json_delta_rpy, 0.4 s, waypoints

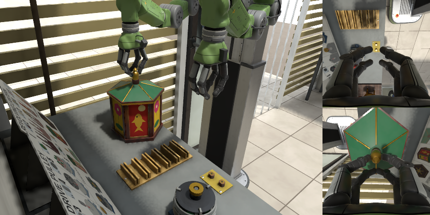R 487 -41 256, 0 0 -100, 100 2 0, 20, tips 17 -18 146, 18 18 146, -18 6 142, -18 -6 142. L 455 301 293, 0 0 -100, -100 7 0, 15, tips 18 15 146, 18 -16 146, -18 -15 147, -18 15 146. Base. Camera 974 721 610, -55 -67 -50, -77 63 1

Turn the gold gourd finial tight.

{"right": {"position": {"x": -5.9, "y": 1.2, "z": -0.4}, "rotation": {"roll": 0.0, "pitch": 0.0, "yaw": -18.7}, "grip": 0.04, "thumb": {"thumb_x": 0.6, "thumb_y": 15.1, "thumb_z": -6.0}, "index": {"index_x": 0.0, "index_y": -22.6, "index_z": -9.8}, "middle": {"middle_x": 0.0, "middle_y": -9.7, "middle_z": -4.5}, "ring": {"ring_x": 0.0, "ring_y": 9.7, "ring_z": -4.6}}, "left": {"position": {"x": 0.2, "y": 0.2, "z": -0.2}, "thumb": {"thumb_x": 0.0, "thumb_y": -0.7, "thumb_z": -0.2}, "index": {"index_x": 0.0, "index_y": -0.1, "index_z": 0.0}, "middle": {"middle_x": 0.0, "middle_y": 0.1, "middle_z": 0.0}, "ring": {"ring_x": 0.0, "ring_y": 0.1, "ring_z": 0.0}}}
